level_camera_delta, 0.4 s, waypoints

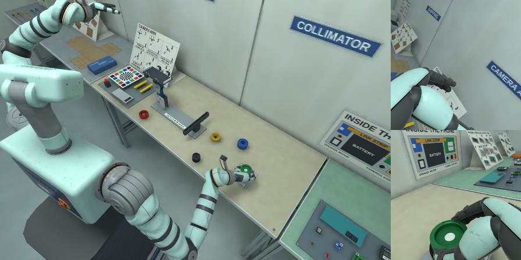R 234 893 484, 35 62 70, 90 -2 -43, 49, tips 15 11 105, 18 73 108, 4 72 105. L -320 361 915, 88 27 39, 44 -16 -88, 81, tips 13 10 103, 18 -89 104, 3 -89 105. Base. Camera 955, 0 78 63, 100 0 0

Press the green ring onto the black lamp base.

R500504500500492501485t497525494i500491500m500484497 L501500501500500500500
